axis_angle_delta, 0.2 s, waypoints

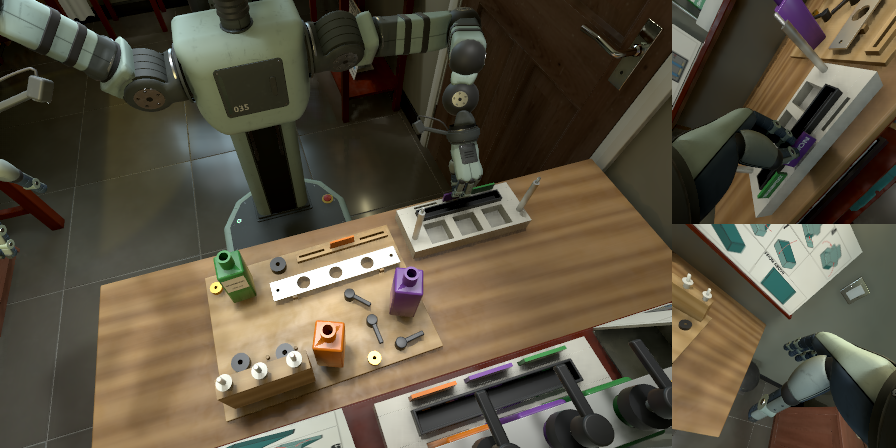R 475 -328 1138, 1 1 -100, 96 -29 0, 81, tips 13 -10 103, 18 89 104, 3 90 105, -11 90 102. L 420 381 845, 4 3 -100, -100 8 -4, 0, tips 13 -33 104, 19 -46 105, 5 -44 105, -8 -36 46. Base. Camera 852 -3 1536, -52 12 -84, 28 96 -3

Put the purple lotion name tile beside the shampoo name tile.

right position: 0.0 -0.1 0.0; rotation: 0.38 -0.32 0.87 0.1
left position: -0.1 0.2 -0.1; rotation: -0.99 0.10 0.02 2.0; thumb: 0.1 -1.4 -0.5; index: -0.1 0.6 -0.3; middle: -0.1 0.8 -0.4; ring: 0.0 0.0 0.0
base: 0.0 0.0 0.0
